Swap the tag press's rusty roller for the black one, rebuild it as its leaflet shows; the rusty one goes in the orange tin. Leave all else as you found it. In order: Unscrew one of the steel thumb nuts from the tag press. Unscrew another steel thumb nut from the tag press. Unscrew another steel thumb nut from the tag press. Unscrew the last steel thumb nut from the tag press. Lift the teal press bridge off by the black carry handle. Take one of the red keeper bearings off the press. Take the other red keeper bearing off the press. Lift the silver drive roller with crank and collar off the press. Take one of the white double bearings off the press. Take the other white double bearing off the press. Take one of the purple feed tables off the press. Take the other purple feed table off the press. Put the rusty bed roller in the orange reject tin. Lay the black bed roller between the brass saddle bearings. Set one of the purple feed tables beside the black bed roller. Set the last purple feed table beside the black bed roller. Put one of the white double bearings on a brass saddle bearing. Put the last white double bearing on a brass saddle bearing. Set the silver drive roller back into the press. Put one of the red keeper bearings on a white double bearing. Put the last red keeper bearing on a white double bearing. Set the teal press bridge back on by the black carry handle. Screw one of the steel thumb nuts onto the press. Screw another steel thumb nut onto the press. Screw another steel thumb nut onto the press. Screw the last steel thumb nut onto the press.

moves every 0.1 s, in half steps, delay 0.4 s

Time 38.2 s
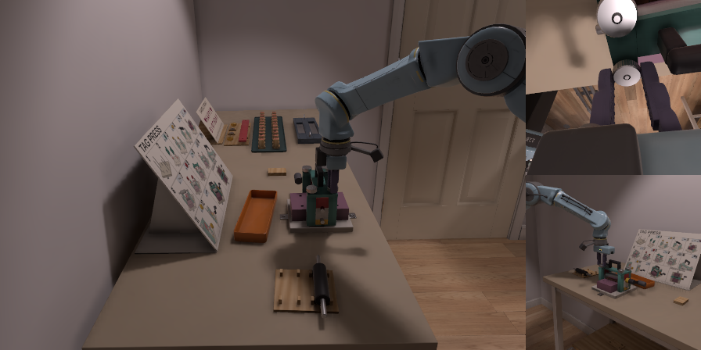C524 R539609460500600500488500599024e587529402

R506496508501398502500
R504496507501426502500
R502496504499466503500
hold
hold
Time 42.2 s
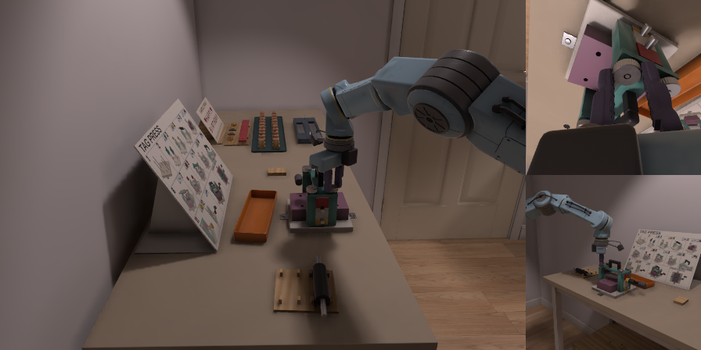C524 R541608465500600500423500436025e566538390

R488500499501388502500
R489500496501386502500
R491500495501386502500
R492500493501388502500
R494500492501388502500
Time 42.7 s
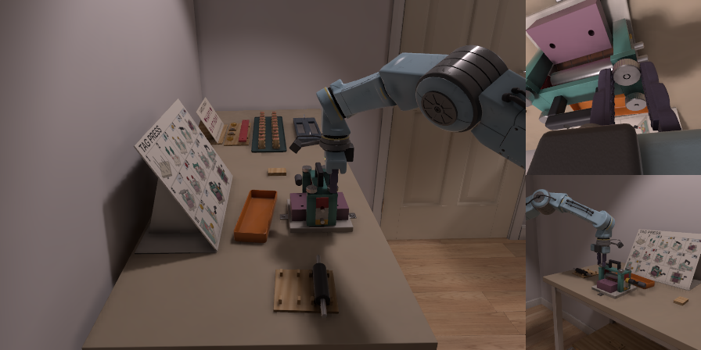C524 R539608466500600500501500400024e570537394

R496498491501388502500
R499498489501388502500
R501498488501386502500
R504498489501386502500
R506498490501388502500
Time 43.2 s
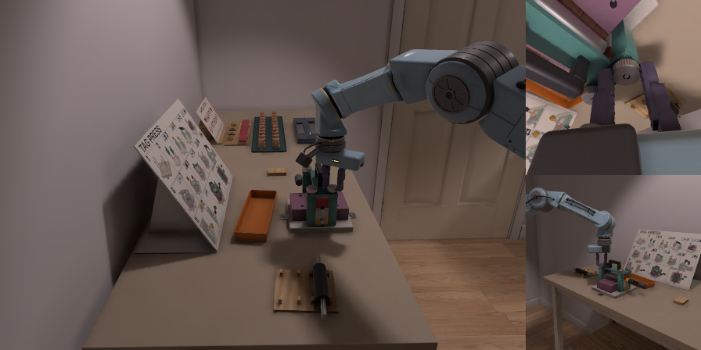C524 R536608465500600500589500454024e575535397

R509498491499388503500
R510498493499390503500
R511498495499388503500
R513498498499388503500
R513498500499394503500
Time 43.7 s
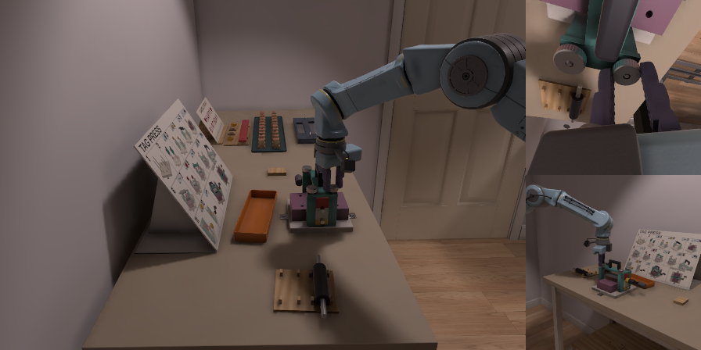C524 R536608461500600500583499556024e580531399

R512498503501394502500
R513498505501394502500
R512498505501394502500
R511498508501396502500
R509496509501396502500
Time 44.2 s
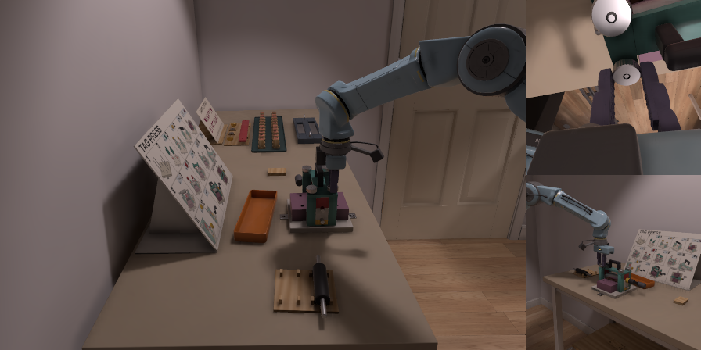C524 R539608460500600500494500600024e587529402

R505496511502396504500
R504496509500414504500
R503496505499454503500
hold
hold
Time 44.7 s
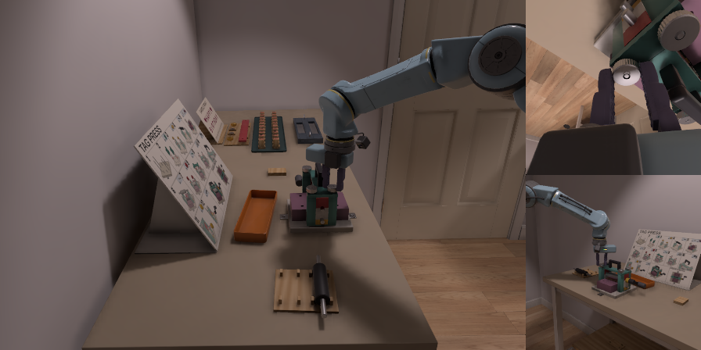C524 R541608461501600500413501549024e593530406

R500500500500500500500
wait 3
R500500500500500500510
R503498501500500500506
R503498501501502502500
R501498497500528500500
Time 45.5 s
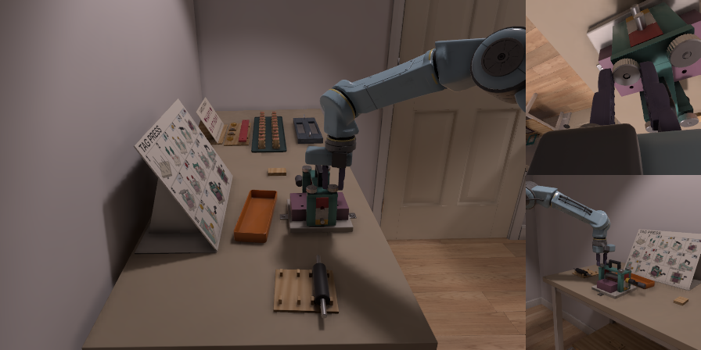C524 R541608462500600500402500521024e595532408

R498500492500566500500
R497500488500590500500
R495500489499598498500
R492500493499602498500
R488500493499606498500
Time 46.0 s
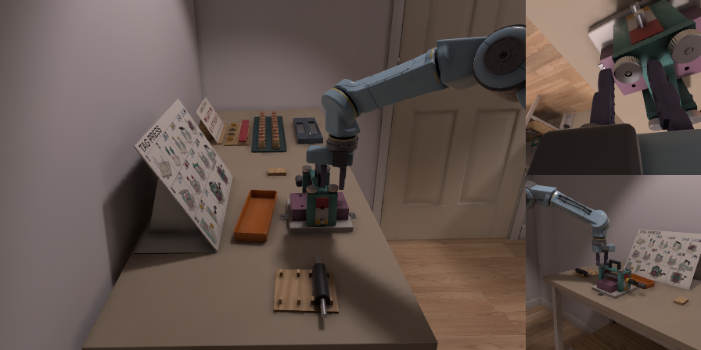C524 R542608462500600500404500529030e596531408

R487500495499606498500
R487500500499606498500
R487500500499608498500
R488500503499608498500
R487500506499610498500
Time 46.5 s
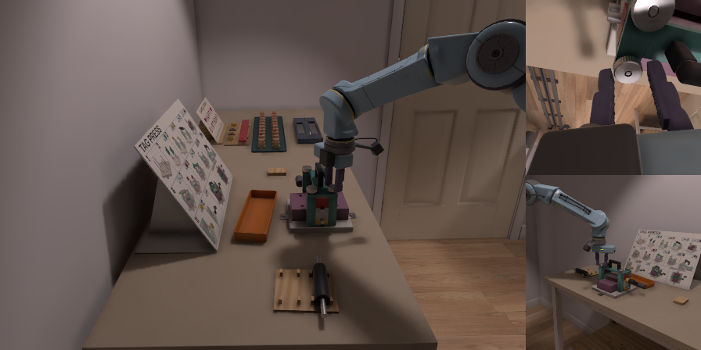C524 R540608460500600500466500594030e590528403

R489502510499614498500
R493502512499612498500
R495502512499612498500
R496500515499612498500
R501502515499612498500
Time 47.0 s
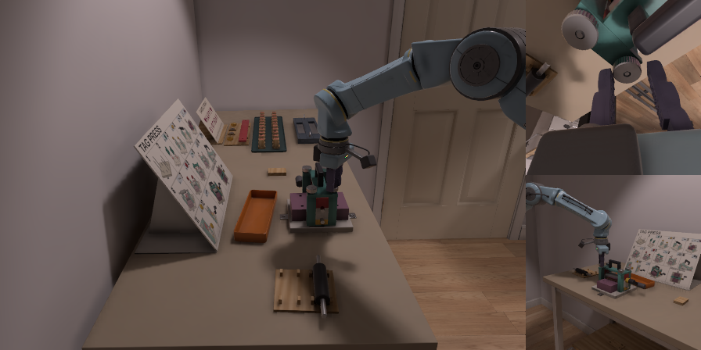C524 R537608460499600500554500584030e582529399

R503502514499612498500
R505500511499612498500
R507500510499612498500
R510500511499610498500
R512500507499612498500
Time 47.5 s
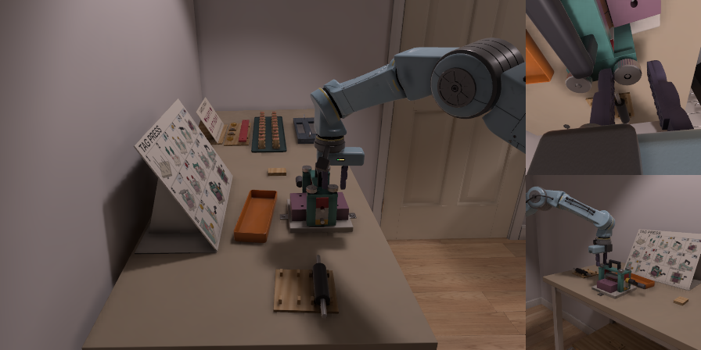C524 R535608464500600500598500482030e576534397

R515502504499612498500
R513502500500614500500
R514500497500612500500
R513500494499612498500
R510500493499610498470
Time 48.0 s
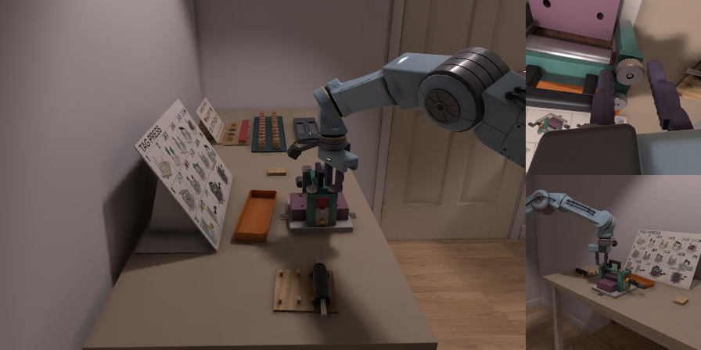C524 R538608467500600500533500406030e571538396

R505500493500580500500
hold
R498500501502474499500
R494500505500420500500
R492500506500394500500
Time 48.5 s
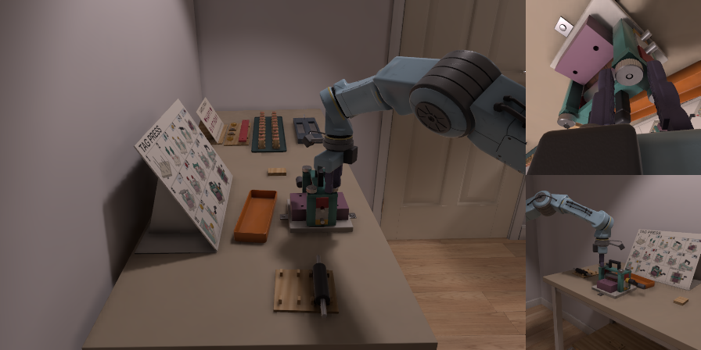C524 R541608466500600500442500419030e566538391

R491500504501388502500
R490500503501386502500
R490498498501388502500
R492498497501388502500
R493498495500388500500
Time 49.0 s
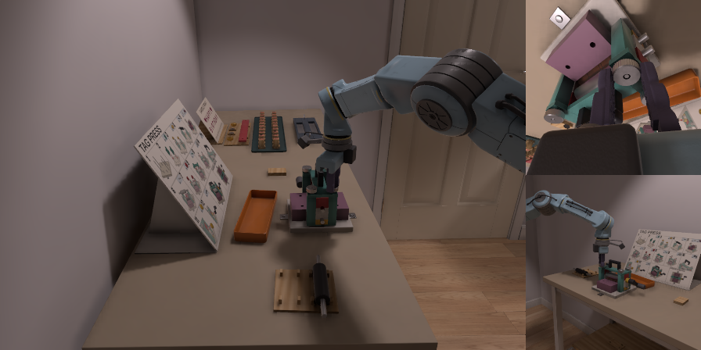C524 R540608466500600500463500407024e568538392

R494498492500386500500
R496498491501386502500
R499498489501386502500
R501498488501386502500
R504498489501388502500
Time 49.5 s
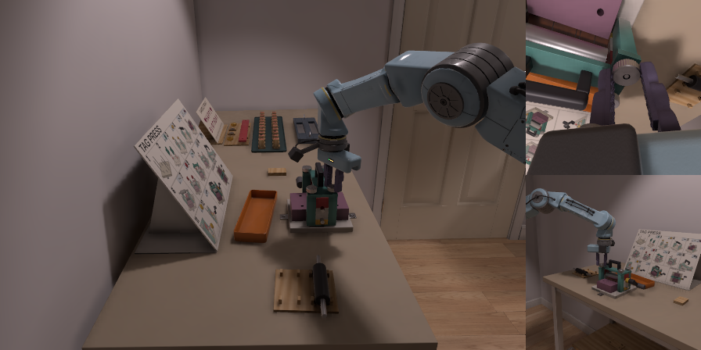C524 R537608465500600500563500422024e573536396

R506498490501388502500
R509498491501388502500
R510498493501388502500
R513498494501388502500
R513498496501390502500
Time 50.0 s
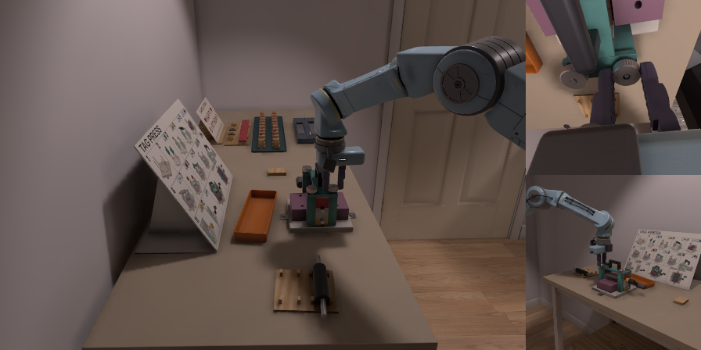C524 R536608463500600500598500518024e578533398

R515496499501392502500
R514496502501392502500
R513496505501392502500
R512496507501394502500
R511496508501398502500
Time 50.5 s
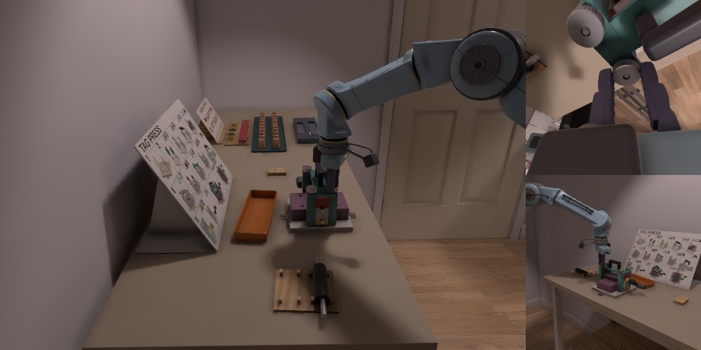C524 R537608460500600500532500595024e585529401

R512496510501396502500
R508496512501398502500
R508496512501404502500
R504496509501436502500
R503496505501476502500
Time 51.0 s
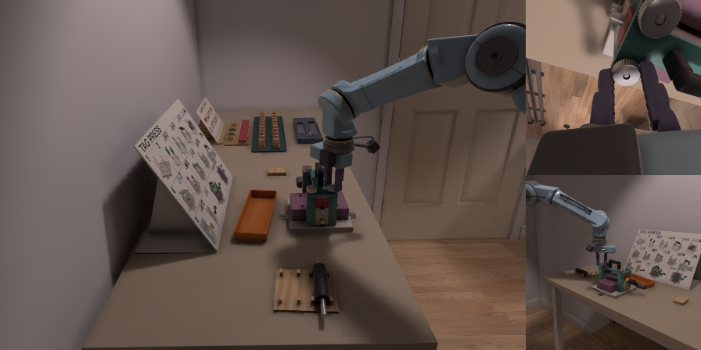C524 R540608461500600500437500578024e592529405

hold
hold
R500500500500500500500
hold
hold
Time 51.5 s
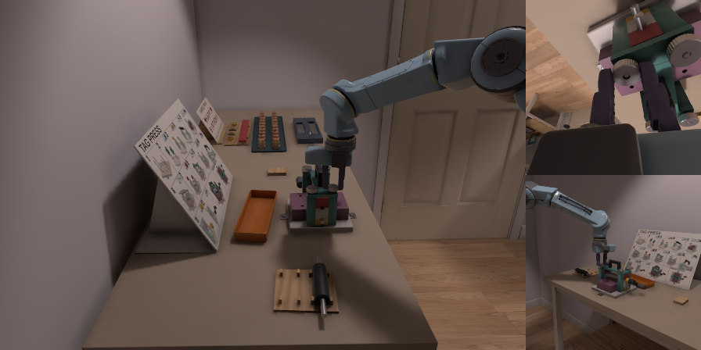C524 R541608462501600500402501521024e595531408

hold
R503500501500502500510
R503498501501502502506
R503496501
hold
R499500498500512500500
R497500495500550500500
R497500490499584498500
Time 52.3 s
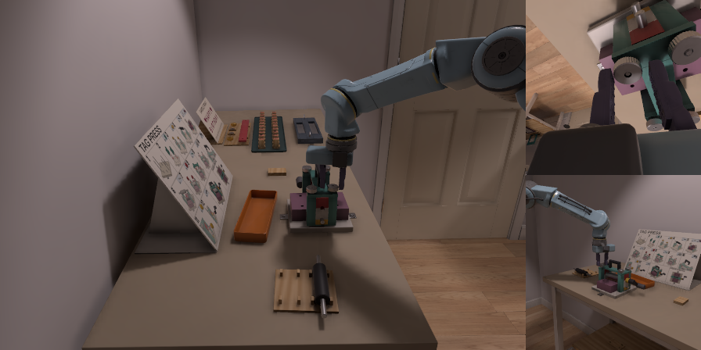C524 R542608463500600500402500521030e595531408

R495500489499598498500
R494500492499600498500
R490500494499602498500
R488500495499606498500
R488500497499608498500
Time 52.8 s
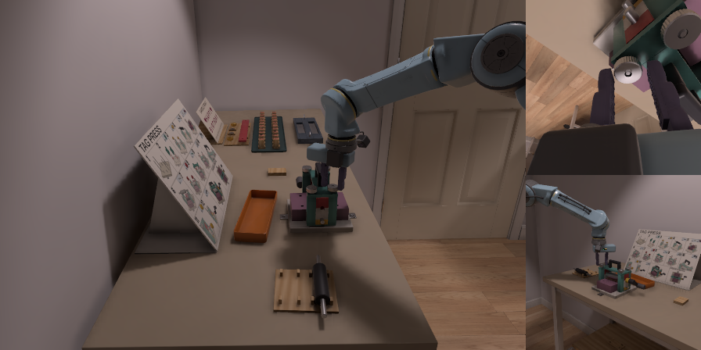C524 R541608461500600500421500561030e594529406

R487500500499610498500
R486500503501608497500
R487500504501610497500
R488502508499612498500
R492502511499612498500
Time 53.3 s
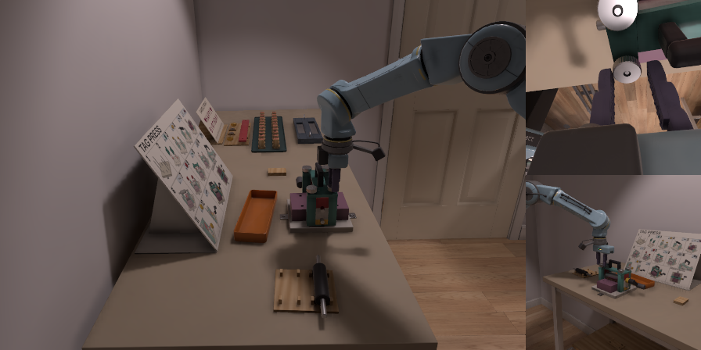C524 R539608460500600500507500600030e588528402

R493502512499612498500
R495500513499610498500
R500500513499610498500
R503502514499614498500
R504500513500614500500
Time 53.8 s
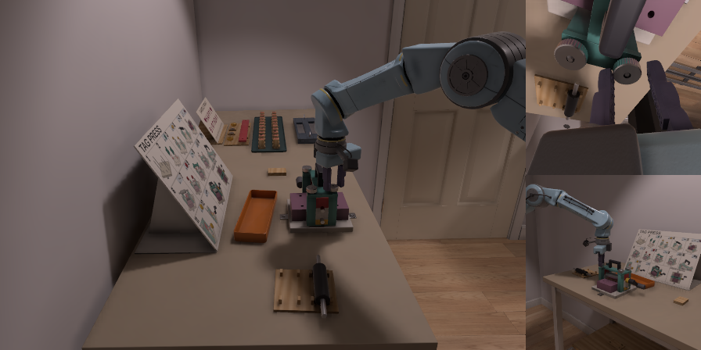C524 R536608462500600500591500542030e579531398

R508502512499612498500
R509500509499610498500
R511500508499612498500
R513500505499612498500
R514502502499614498500
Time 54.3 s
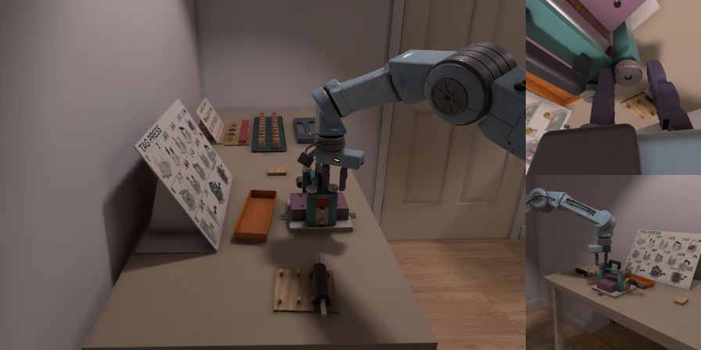C524 R536608465500600500581500441030e574536397

R513502500500612500500
R512500497502610499500
R512500492499614498500
R507500492499596498470
R505500496500550500500
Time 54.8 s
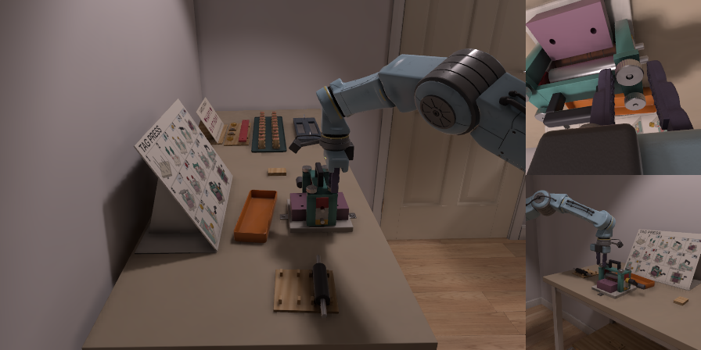C524 R539608467500600500498500400030e570538394

R497500499500496500500
R495500504500440500500
R494500505501400502500
R491500504501386502500
R490500503501386502500
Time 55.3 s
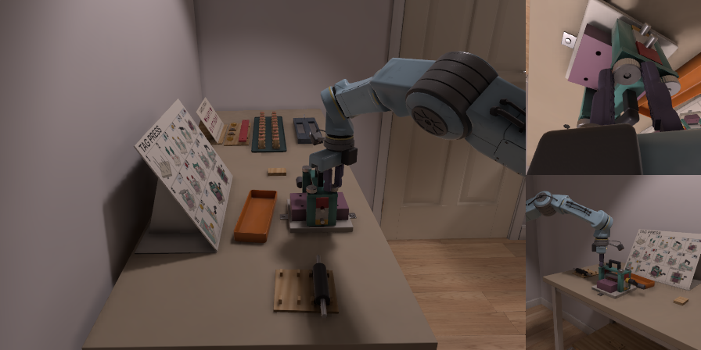C524 R541608465500600500423500436025e565538390

R491500500501388502500
R492500497501388502500
R493500495501388502500
R495498494501384502500
R496498493501386502500
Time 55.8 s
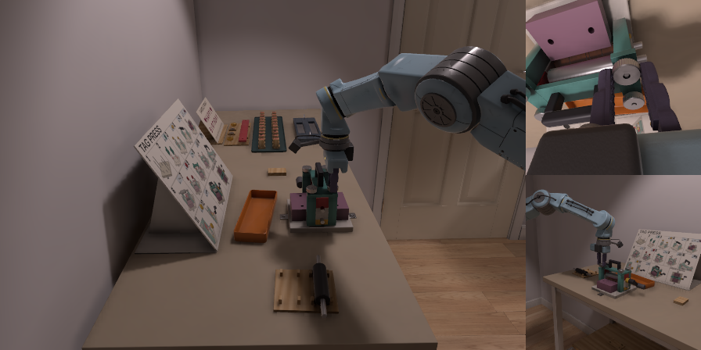C524 R538608466500600500507500400024e570537394

R498498492503388501500
R500498491503388501500
R502498490501386502500
R505498491501386502500
R507498492501386502500
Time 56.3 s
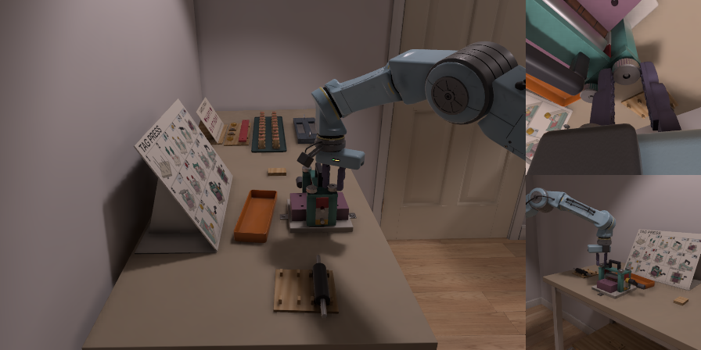C524 R536608464500600499590500457024e574535397

R510498493501386502500
R511498495501386502500
R512498497499386503500
R513498500499390503500
R514498502499392503500
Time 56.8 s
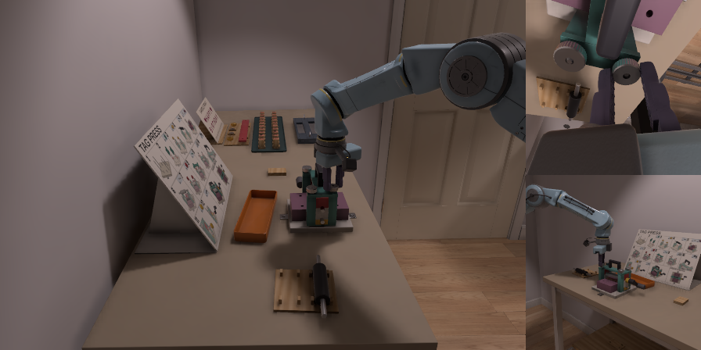C524 R536608461501600500581499558024e579531398

R513498505501390502500
R512498505501394502500
R511498508501394502500
R509496509501396502500
R508496512502398504500
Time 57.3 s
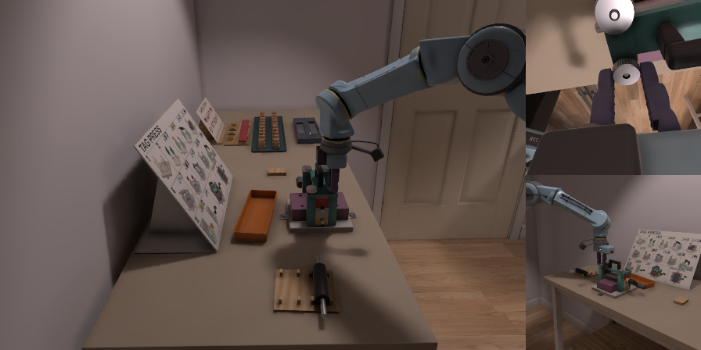C524 R539608460500600500491500600024e587529402

R506496513500396504500
R504496509501418502500
R503496505501462502500
R502496504501490502500
hold
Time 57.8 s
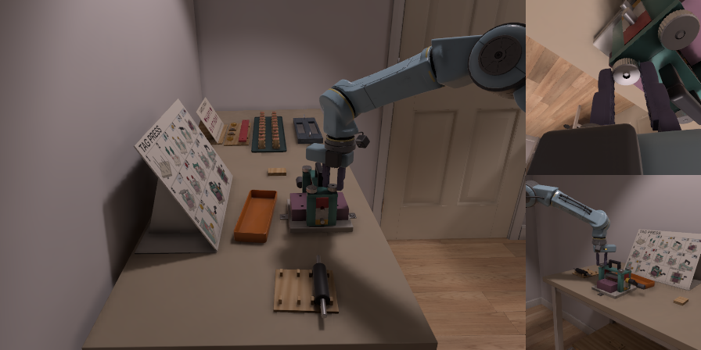C524 R541608462500600500412500547024e593530406

hold
R500500500500500500500
hold
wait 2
R502500499500502500510
R503498501501502502506
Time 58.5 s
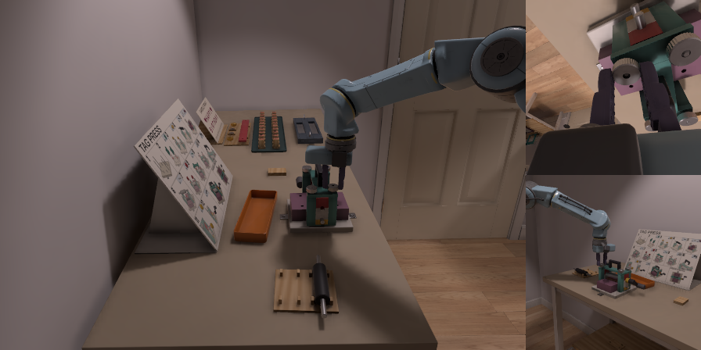C524 R541608462500600500402501521024e595531408

hold
R500498500
R499498498500516500500
R499498494499554498500
R497500490499584498500
R495500489499598498500
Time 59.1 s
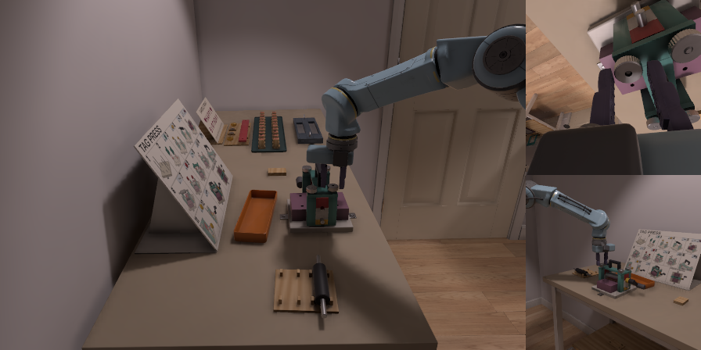C524 R542608463500600500402500521030e596531408

R493500490499602498500
R489502492499602498500
R487500495501608497500
R486500498501610497500
R487500500499610498500
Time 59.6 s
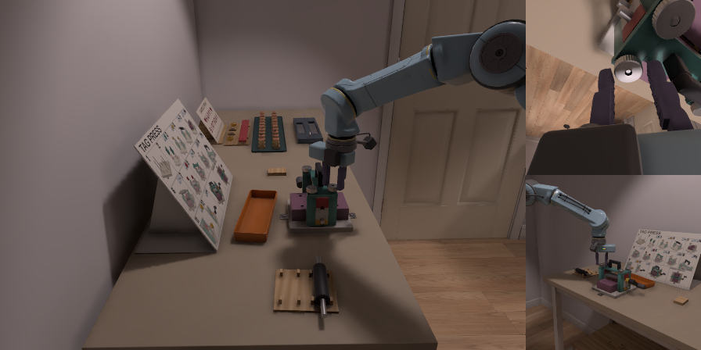C524 R541607461500600500435500576030e593528405

R488500503499610498500
R487500506499612498500
R488500508499612498500
R490502512499612498500
R494502514499612498500
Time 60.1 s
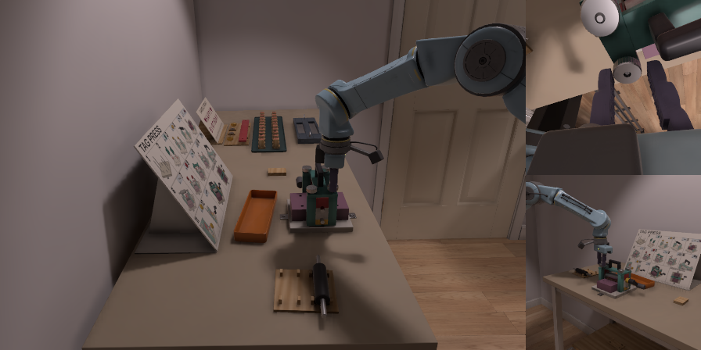C524 R538608460500600500521500598030e585528401

R495502513499612498500
R500502513499612498500
R503500514499614498500
R506500513499614498500
R507502510499610498500
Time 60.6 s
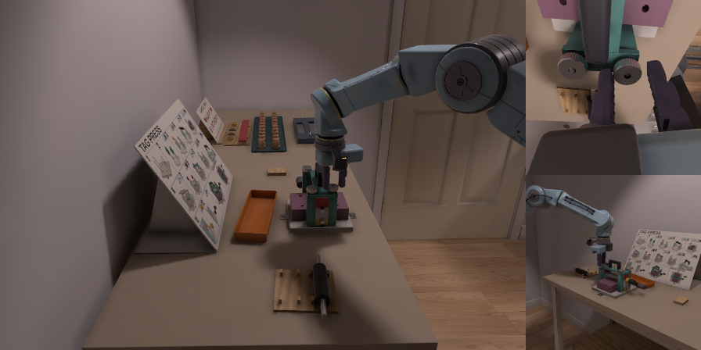C524 R535607463500600500598500519030e578532398

R510500511501610497500
R512500507499612498500
R513502505500614500500
R514502502500612500500
R515500499499612498500
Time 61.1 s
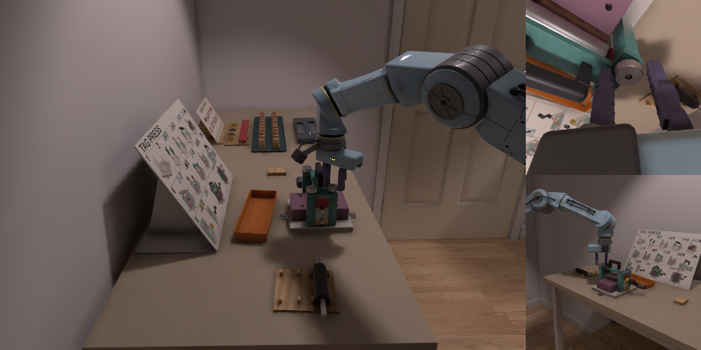C524 R536608466500600500564500423030e573537396

R513500494499614498500
R509500491499612498500
R505500491500586500470
R503500496500542500500
R498500501500484500500
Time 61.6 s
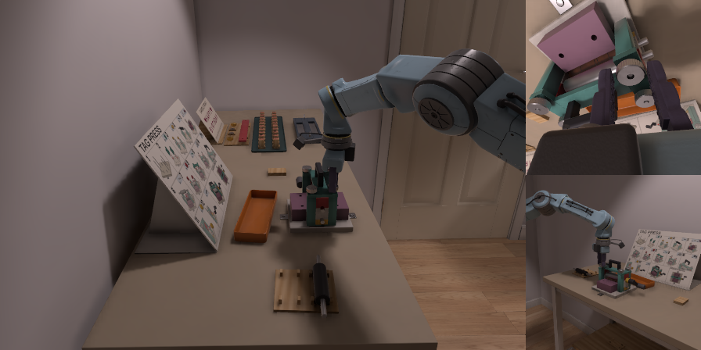C524 R540608467500600500463500407030e569538393

R495500504500430500500
R492500506501396502500
R491500504501388502500
R492500502501388502500
R491498500501388502500
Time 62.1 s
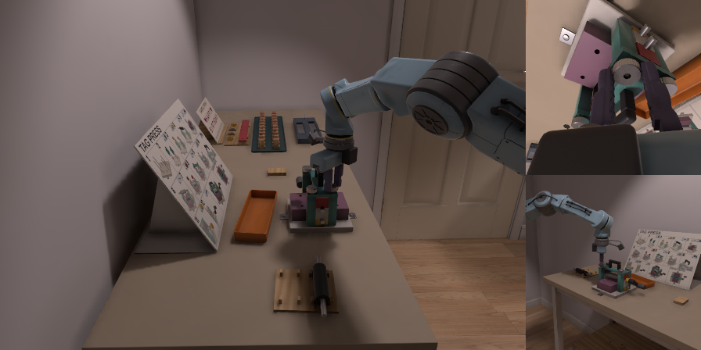C524 R541608465500600500433500426025e565538390

R492498497501386502500
R493498495501388502500
R495498494501388502500
R496498493503388501500
R498498492503386501500
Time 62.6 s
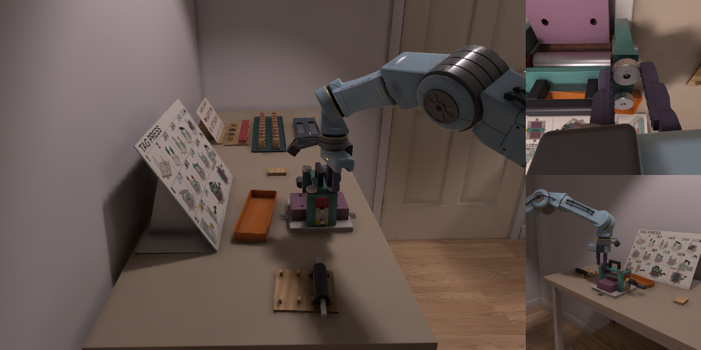C524 R537608466500600500532500405024e571537395

R502498490501388502500
R505498491501388502500
R507498492501388502500
R507498492502388504500
R511498495502388504500
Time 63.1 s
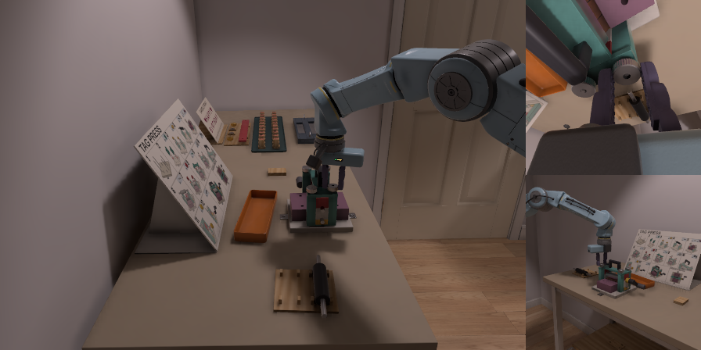C524 R536608464500600500596500472024e575534397

R512498497501386502500
R513498498501390502500
R513498500499390503500
R512498503501392502500
R513496505501390502500
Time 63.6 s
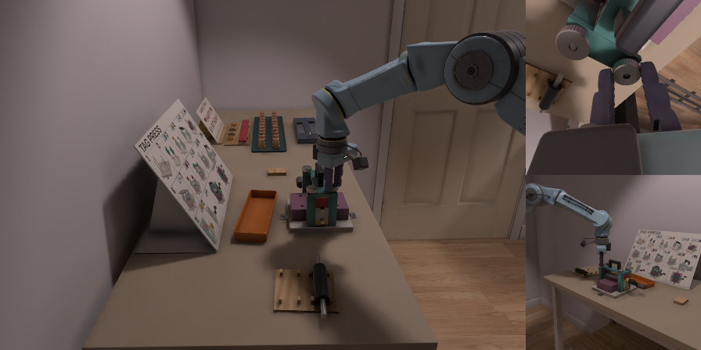C524 R537608461500600500564500577024e581530399

R512496507501394502500
R511496508501396502500
R510496511501398502500
R508496512500396504500
R506496513500400504500
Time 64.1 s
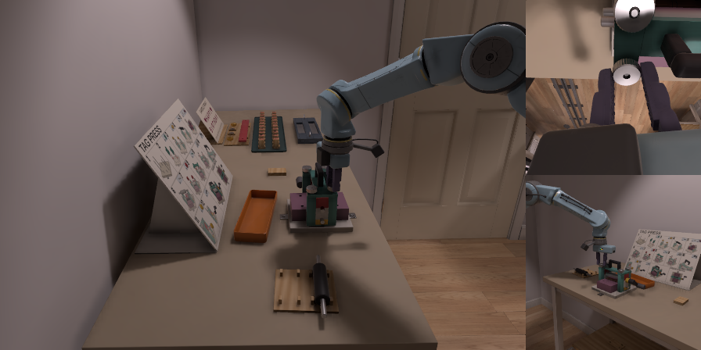C524 R540608460501600500466500594024e589528403

R504494509501430502500
R502492504501470502500
R501496502
hold
hold
